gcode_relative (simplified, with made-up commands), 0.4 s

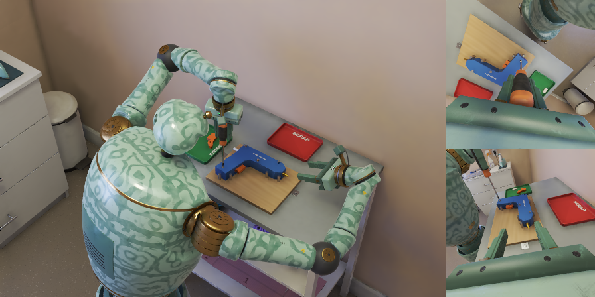R 568 -163 119, -25 88 -41, 96 27 -1, 56. L 408 65 203, 0 1 -100, -57 82 1, 29. Base. Camera -445 -1040 1514, 43 56 -70, 79 -61 0

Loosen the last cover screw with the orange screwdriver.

T2 G91 G1 X-0.9 Y-4.2 Z0.1 A0.0 B0.0 C-49.8 S0.0
